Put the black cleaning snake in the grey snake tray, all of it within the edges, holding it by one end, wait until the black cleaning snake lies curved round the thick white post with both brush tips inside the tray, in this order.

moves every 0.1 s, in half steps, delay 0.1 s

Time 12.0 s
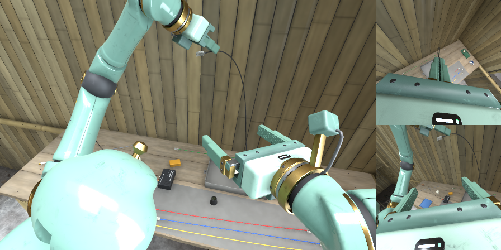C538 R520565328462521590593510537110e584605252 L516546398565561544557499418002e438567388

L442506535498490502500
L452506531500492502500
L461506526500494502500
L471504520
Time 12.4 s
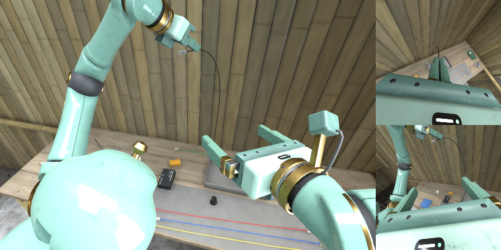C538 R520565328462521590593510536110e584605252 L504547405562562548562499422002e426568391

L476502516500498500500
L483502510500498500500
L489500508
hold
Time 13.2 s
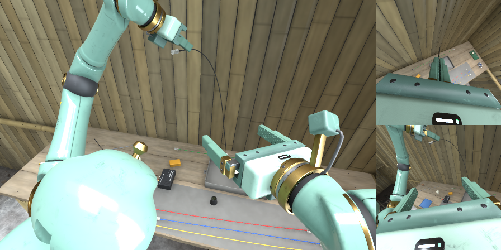C538 R520565328462521590593510536110e584605252 L501548408561562549563499422002e423569392

hold
hold
hold
hold
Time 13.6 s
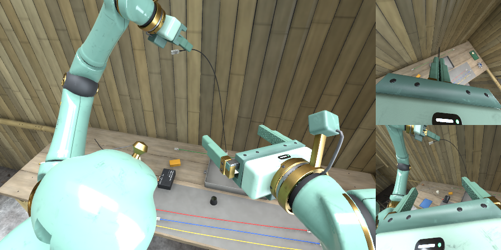C538 R520565328462521590593510536110e584605252 L501548408561562549563499422002e423569392

hold
hold
hold
hold
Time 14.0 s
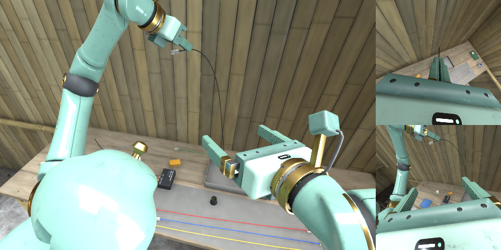C538 R520565328462521590593510536110e584605252 L501548408561562549563499422002e423569392

hold
hold
hold
hold
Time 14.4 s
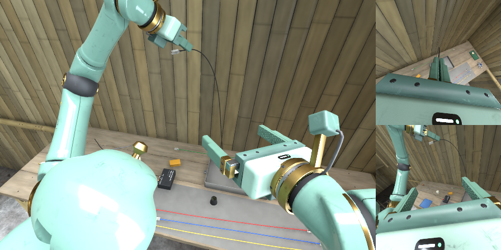C538 R520565328462521590593510536110e584605252 L501548408561562549563499422002e423569392

hold
hold
hold
hold
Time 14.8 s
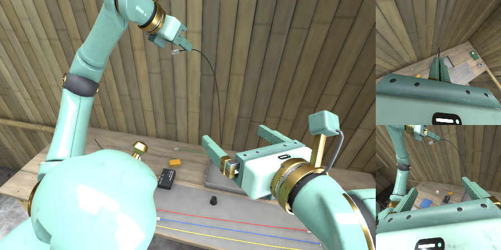C538 R520565328462521590593510536110e584605252 L501548408561562549563499422002e423569392

hold
hold
hold
hold
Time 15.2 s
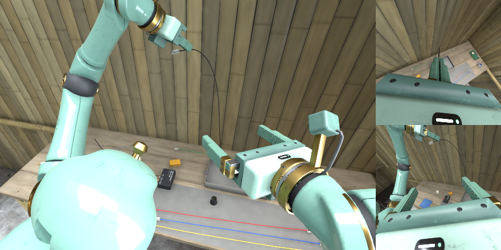C538 R520565328462521590593510536110e584605252 L501548408561562549563499422002e423569392

hold
hold
hold
hold
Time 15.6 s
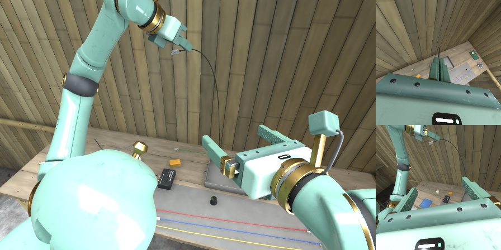C538 R520565328462521590593510536110e584605252 L501548408561562549563499422002e423569392

hold
hold
L494506503500500502500
L491516505
L487528510
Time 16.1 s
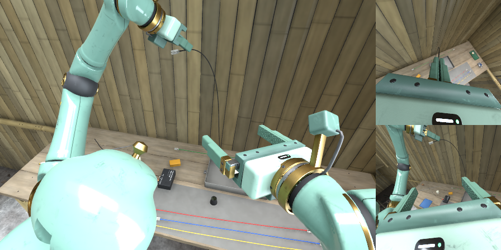C538 R520565328462521590593510536110e584605252 L500548408560563549563500422002e423570392

L484536514
L486542516
L490546514
L493550509
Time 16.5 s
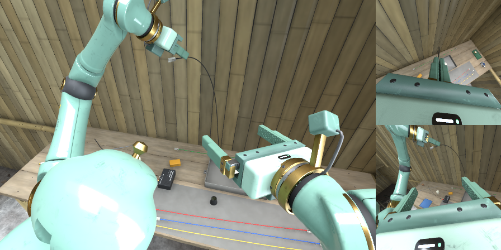C538 R520565328462521590593510536110e584605252 L498556411560563549563500423002e418575396

L497554508
L497556508
L499558510
L504562516498504502500
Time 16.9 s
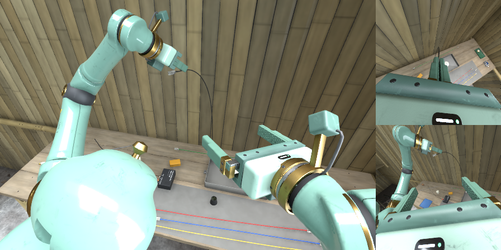C538 R520565328462521590593510536110e584605252 L497568414560563549563500423002e413585400

L512566525497508505500
L520574529495514505500
L526582527495522505500
L523580517496530503500
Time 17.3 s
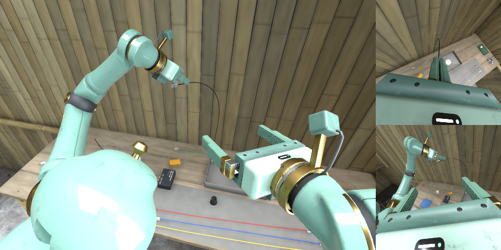C538 R520565328462521590593510536110e584605252 L500581418561565545559500419002e412592402

L515572504498534500500
L510562497500538498500
L508556497500538498500
L508554499500538498500
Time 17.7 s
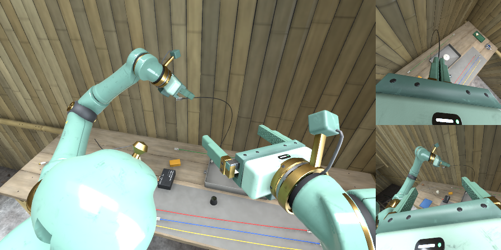C538 R520565328462521590593510536110e584605252 L504597420569567529538500408002e408604404

L510554497500538498500
L510560497500538498500
L510570497500536500500
L514586498498526500500
